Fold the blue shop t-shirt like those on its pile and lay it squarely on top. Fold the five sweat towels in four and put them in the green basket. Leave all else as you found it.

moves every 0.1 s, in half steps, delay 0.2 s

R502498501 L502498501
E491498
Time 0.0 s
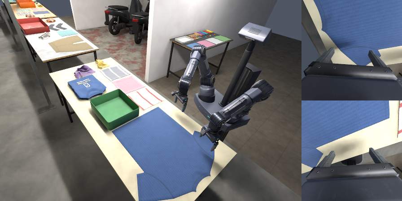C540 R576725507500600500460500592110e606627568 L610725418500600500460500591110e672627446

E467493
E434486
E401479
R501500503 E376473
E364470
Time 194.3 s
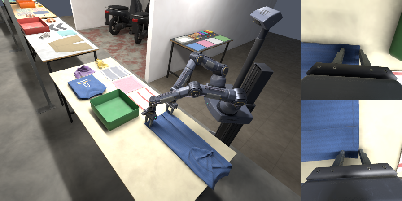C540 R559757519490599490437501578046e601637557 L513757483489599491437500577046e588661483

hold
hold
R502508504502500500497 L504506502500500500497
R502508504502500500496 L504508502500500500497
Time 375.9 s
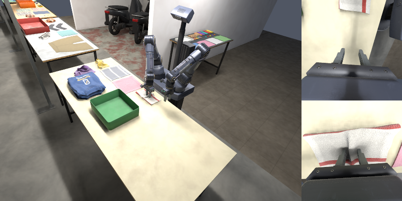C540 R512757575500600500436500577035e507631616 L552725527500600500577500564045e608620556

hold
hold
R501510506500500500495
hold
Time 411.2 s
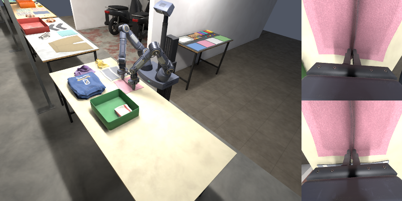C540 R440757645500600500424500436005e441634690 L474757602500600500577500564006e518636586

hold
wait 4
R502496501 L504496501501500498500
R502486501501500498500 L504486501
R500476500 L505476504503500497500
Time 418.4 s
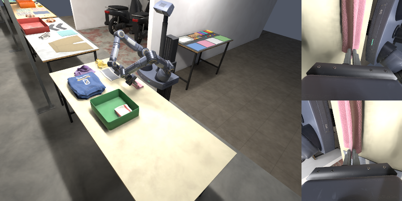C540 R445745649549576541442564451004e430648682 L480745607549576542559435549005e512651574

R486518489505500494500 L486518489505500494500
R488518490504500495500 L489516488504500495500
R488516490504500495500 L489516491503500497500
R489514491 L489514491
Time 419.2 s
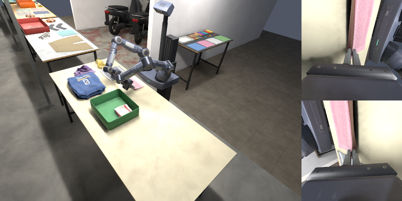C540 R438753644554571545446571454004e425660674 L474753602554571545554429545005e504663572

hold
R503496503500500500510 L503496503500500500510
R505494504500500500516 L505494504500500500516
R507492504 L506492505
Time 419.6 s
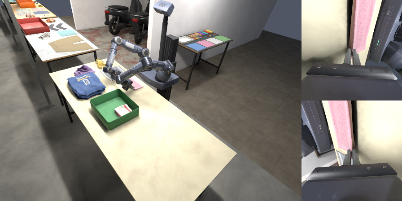C540 R438753644554571545446571454004e425660674 L474753601554571545554429546005e504663572

R507492504500500500514 L506494505500500500515
L505494504
R503496503 L505496504
hold
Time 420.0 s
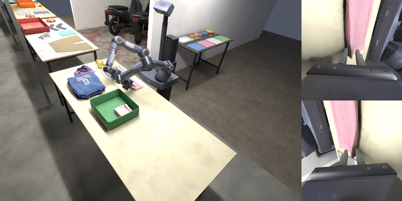C540 R439752644554571545446571454024e425659674 L474752602554571545554430546024e505662572

hold
hold
R494492495 L494492492
R485484487 L484484485
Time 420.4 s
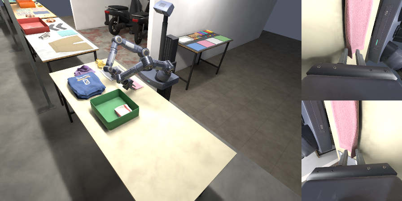C540 R439752645554571545446571454024e425659675 L475752602554571545554429546024e505662572

R480480481 L478480482
R480480481499500502500 L480480484
R486478489494500508500 L486478489495500506500
R495478496489500514500 L495478496489500514503
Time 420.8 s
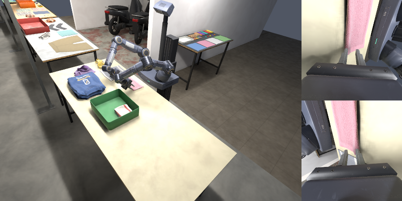C540 R435749642554571545446571454024e425659674 L471749599554571545554429546024e504662573

R502476501488500518500 L502476501485500519500
R502478501486500520503 L500478500485500519500
R501478498485500519500 L498478499485500519500
R500476497485500519504 L500476500485500519500
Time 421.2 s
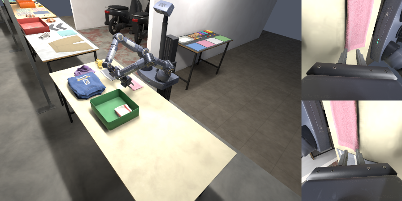C540 R434744641547579539439561449024e428653677 L470744598547579539561439551027e507656574

R500476500486500517500 L503476500485500519500
R500478500486500517500 L500478500486500517500
R500478500486500517500 L498478499487500515503
R500478500487500515500 L498478499487500515500
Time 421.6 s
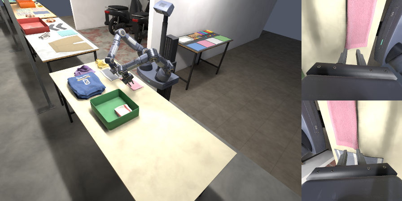C540 R434740640536588530432547443028e433644683 L470740598535589530568454557027e514647577

R500480500489500514500 L500480500489500514500
R500484500490500512500 L503484500490500512500
R500490500 L503490500
L500494500497500503500
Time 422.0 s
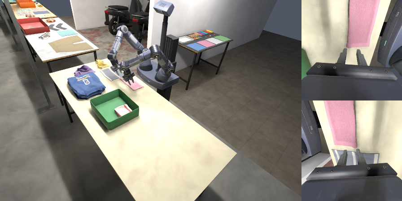C540 R434736640525594522428533439028e438637689 L469736598526594522572466561030e520640580

R503498500500500500500 L500498500
hold
hold
hold
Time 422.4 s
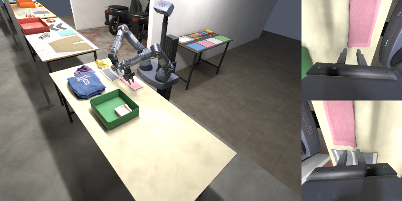C540 R433735640524595520427531439028e439636690 L469735597524595520573469561030e522638581

R500498503499500502500 L502500504499496502500
R499498504499500502503 L501500508497492503503
R500496510497500503500 L500498516495486503500
R497496513496500505505 L499498520492478504505
R497496516495500506500 L498500524491472505500
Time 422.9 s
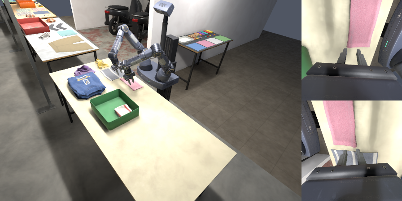C540 R433735640523595520427530439028e439635691 L469735598522596519571470564030e522637581

R497496516494500508504 L498500524489470507500
R497494516494500508500 L500500526489468507500
R496494517495500506500 L498500527488468505505
R496494517495500506500 L498500524488468505500
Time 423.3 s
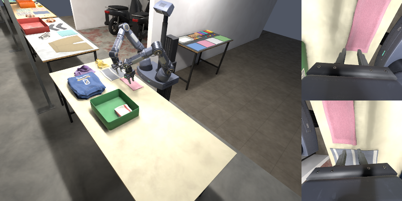C540 R432734643519597516426525438034e442633695 L468735603516597516559478578035e524634585

R497494516494500508503 L498500524489468507500
R497494516494500508500 L498502524489468507500
R496494515495500506500 L498502524488468508505
R496496515495500506500 L499500523486468507500
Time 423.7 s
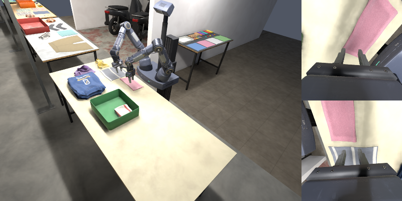C540 R431733647514598512425519437037e445630700 L468736608508599511539487591040e524630591

R496496515494500508503 L499500523488468505500
R497496516494500508500 L499502523491468505500
R496494515495500506500 L499502523495468503503
R496494515495500506500 L499504523496466502500
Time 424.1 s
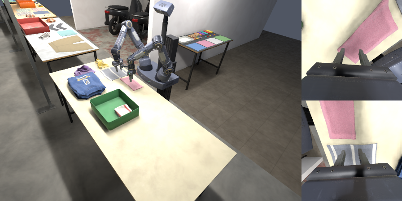C540 R430733650509599508424512436040e448628704 L467736613502600503517497599045e524627599

R496496515494500508503 L501506524499464502500
R497496513494500508500 L502510523500464500500
R497496513495500506500 L501512521500466500503
R494494516496500505500 L499514523500466500500
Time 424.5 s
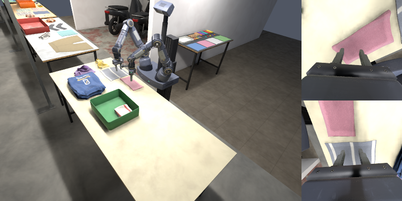C540 R429732652505600504424507436043e451626708 L466737617500600499495501600048e523625604

R495496519499500504500 L501516524502466501500
R495494519 L501518521502466501500
R494494521499500502500 L501520521500466500504
R494494523 L501522521500466500500
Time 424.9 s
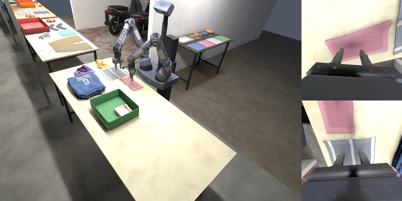C540 R427731656500600500423501436043e454624712 L466740623500600500466500594051e519626609

R494496523 L501520521500466500500
R496496517 L500518516500472500500
R497496513 L500512513500480500500
L501506506
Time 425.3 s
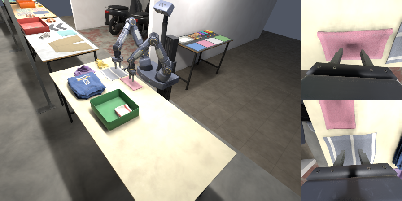C540 R425730661500600500423500436043e457624715 L466745627500600500443500582055e515627615

L503500503500496503500
hold
L503498500500500500500
hold
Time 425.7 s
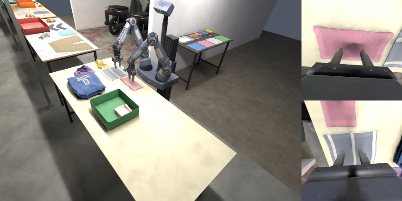C540 R425730662500600500423500436043e457623715 L465747629500600500436500577055e514628617

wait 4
R503498500
hold
hold
L502508501
R503498500 L502514501
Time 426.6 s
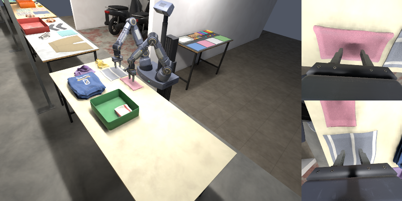C540 R425730662500600500423500436043e457623715 L465747629500600500436500577055e514628617

L502520501
L502522501
L503522503
L503522503
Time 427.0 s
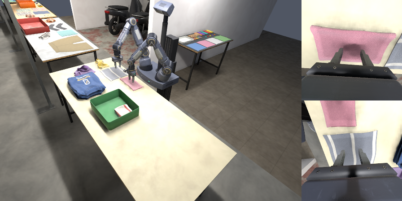C540 R425730662500600500423500436043e457623715 L465750629500600500436500577055e512629618

L503520500
L501516498
L503514500
L503512500
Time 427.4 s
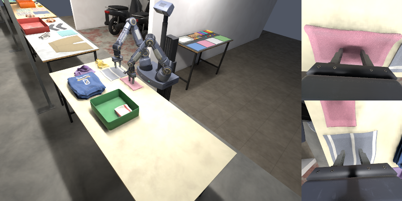C540 R425730662500600500423500436043e458623715 L465755629500600500436500577055e508631619

L503508500
L503508500
L503508500
L503508500
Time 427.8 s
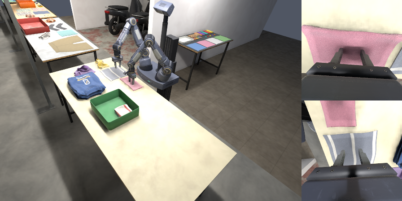C540 R425730662500600500423500436043e457623715 L465757629500600500436500577055e507632619

hold
hold
L503508500500500500497
hold
L503508500500500500497
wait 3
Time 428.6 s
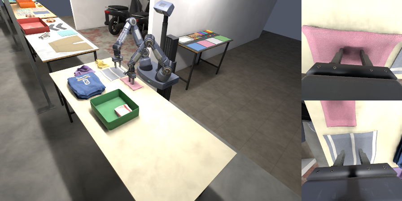C540 R425730662500600500423500436043e457623715 L465757629500600500436500577053e507632619

L503508500500500500495
hold
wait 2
L504508498500500500496
hold
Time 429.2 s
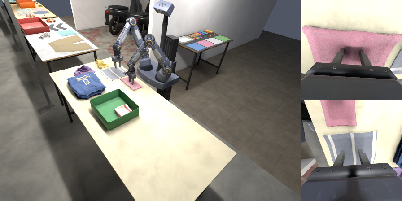C540 R425730662500600500423500436043e457623715 L465757629500600500436500577049e507632619

hold
hold
L504508498500500500495
hold
hold
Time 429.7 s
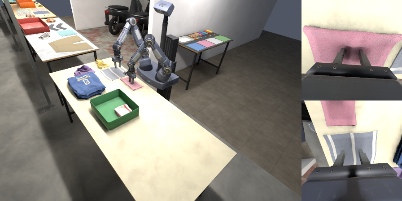C540 R425730662500600500423500436043e457623715 L465757629500600500436500577046e507632619

hold
L503508500498500499496
hold
L506508499500500500500
hold
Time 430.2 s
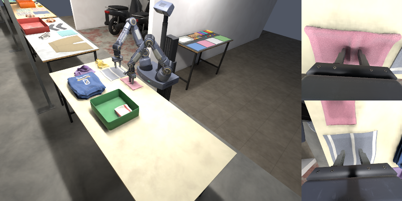C540 R425730662500600500423500436043e457623715 L465757629499600500436500577039e507632619

L504508498500500500496
hold
hold
hold
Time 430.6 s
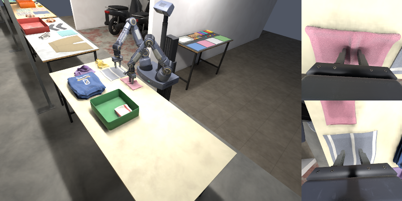C540 R425730662500600500423500436043e457623715 L465757629499600500436500577035e507632619

L504508501501500498495
hold
hold
hold
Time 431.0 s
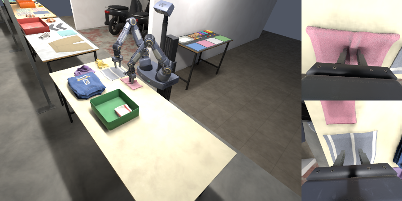C540 R425730662500600500423500436043e457623715 L465757629500600500436500577031e507632619

L506508499500500500496
hold
hold
L504508498498500499500
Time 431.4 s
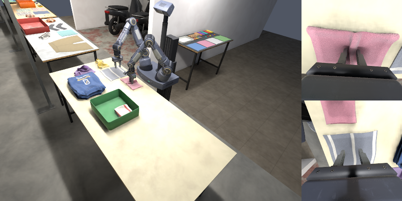C540 R425730662500600500423500436043e457623715 L465757629499600500436499577028e507632619

L504508498498500499496
hold
hold
hold
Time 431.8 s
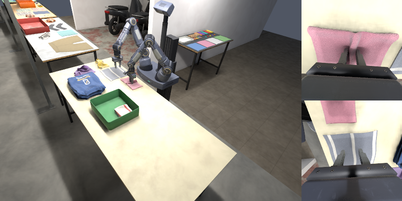C540 R425730662500600500423500436043e457623715 L465757629500600500436500577025e507632619

L506508499500500500495
hold
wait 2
L506508499500500497494
hold
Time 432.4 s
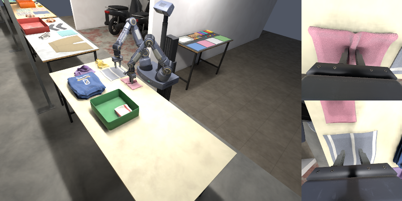C540 R425730662500600500423500436043e457623715 L465757629499600500436500577022e507632619

hold
L506508499500500500500
L506508499500500500493
hold
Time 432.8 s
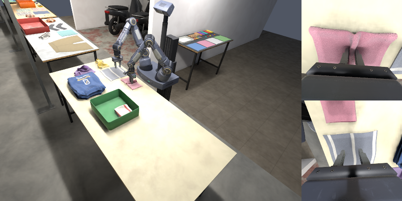C540 R425730662500600500423500436043e457623715 L465757629500600500436500577019e507632619

L506508499500500500493
hold
hold
hold
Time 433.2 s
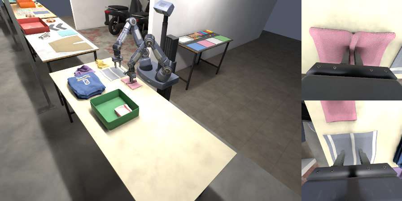C540 R425730662500600500423500436043e457623715 L465757629499600500436499577014e507632619

L504508498500500497493
hold
L506508499500500500494
L506508499500500500494
L506508499500500500494
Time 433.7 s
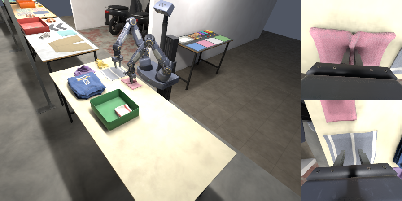C540 R425730662500600500423500436043e457623715 L465757629500600500436500577013e507632619

hold
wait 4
L506500499
L506490499
L503480500
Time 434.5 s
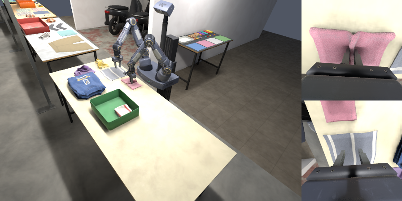C540 R425730662500600500423500436043e457623715 L465757629499600500436499577013e507632619

L503472500
L503470500
L502470501
L502472501
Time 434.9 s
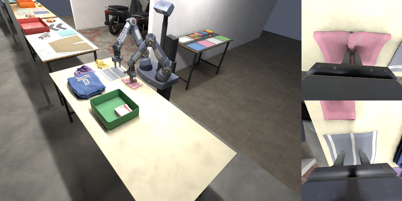C540 R425730662500600500423500436043e458623715 L465754629500600500436500577011e510630618

L503476500
L503486500
hold
hold
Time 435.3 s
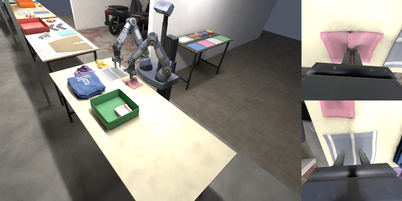C540 R425730662500600500423500436043e458623715 L465747629500600500436500577011e514628618

hold
L503490500
L503478500
L503462500
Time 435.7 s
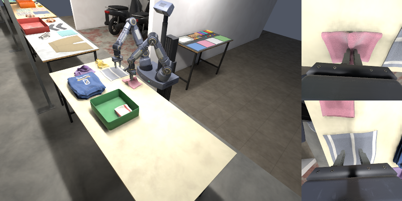C540 R425730662500600500423500436043e458623715 L465747629500600500436500577011e514627618

L503446500
L500432500
L498424499
L500420497
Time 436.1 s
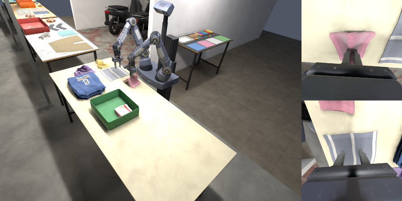C540 R425730662500600500423500436043e458623715 L465739629499600500436500577011e519624617

L495422493503500503500
L481438476507500511500
L463456457510500516500
L453470446510500516500
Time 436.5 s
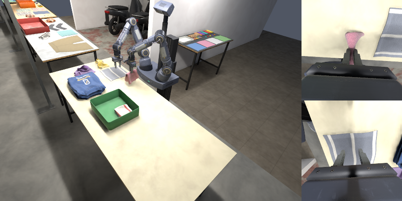C540 R425730662500600500423500436043e457623715 L464723629499600501436499577011e529620615

L452476442510500513500
L452482442508502512500
L450484441507502514500
L450488441507500514500
